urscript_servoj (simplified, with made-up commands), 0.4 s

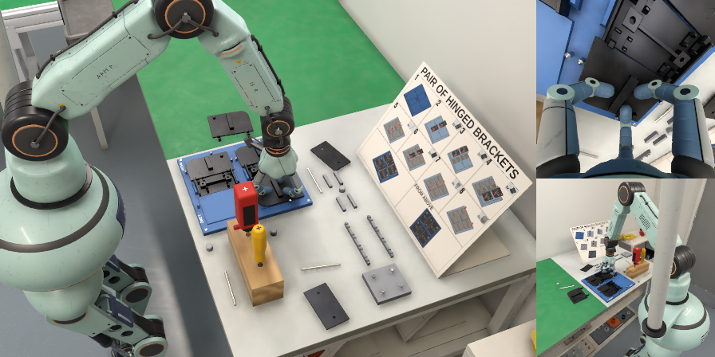R joints 8 44 108 9 21 -17, 475 -55 820, 5 4 -100, 100 2 5, 30, tips 0 -26 133, 18 11 133, -19 11 132. Torso joints 310. Base. Camera 116 -956 1927, 23 63 -74, 94 -35 -1
servoj([0.1317, 0.7691, 1.8769, 0.1515, 0.3685, -0.2937])
rq_move(201)
set_thumb([0.000, -0.026, 0.133])
set_index([0.018, 0.011, 0.133])
set_middle([-0.019, 0.011, 0.132])
set_torso([0.310])
set_base([0.000, 0.000, 0.0000])

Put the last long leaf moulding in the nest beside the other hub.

servoj([0.1318, 0.7656, 1.8779, 0.1506, 0.3708, -0.2928])
rq_move(207)
set_thumb([0.000, -0.022, 0.133])
